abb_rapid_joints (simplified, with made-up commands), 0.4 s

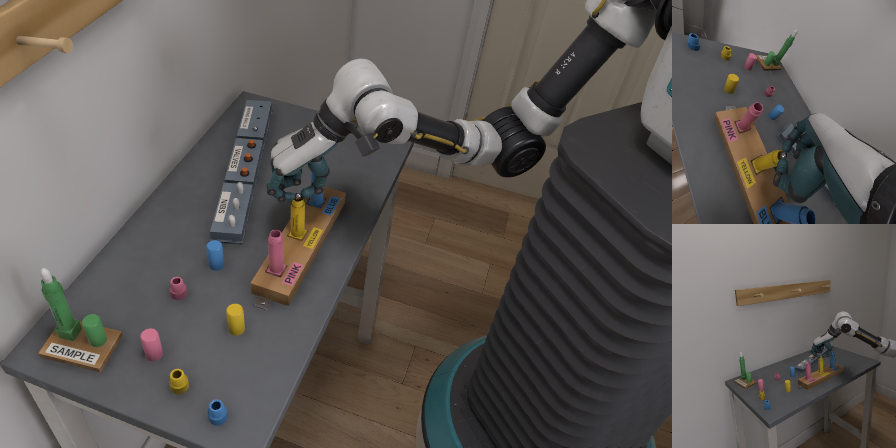R joints 19 8 104 2 -85 10, 522 -291 108, -1 0 -100, 99 -17 -1, 3, tips 17 33 107, 19 58 108, 7 44 66, -10 42 59, -22 41 54. Torso joints 343. Base. Camera 817 430 833, -32 -63 -71, -91 41 5
MoveAbsJ [19.0,8.5,104.1,1.9,-84.8,10.3], v10, fine, tool0;
g_MoveTo 3.3;
Set_thumb [16.6,32.7,106.5];
Set_index [18.6,57.8,107.7];
Set_middle [6.7,44.1,66.1];
Set_ring [-10.3,41.6,59.3];
Set_little [-21.5,40.9,53.9];
Set_torso [343.4];
Set_base [0.0,0.0,0.0];

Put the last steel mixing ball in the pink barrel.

g_MoveTo 13.1;
Set_thumb [17.6,26.8,106.4];
Set_index [16.6,67.1,107.8];
Set_middle [6.7,43.9,72.8];
Set_ring [-10.3,39.5,62.4];
Set_little [-21.6,40.8,57.1];
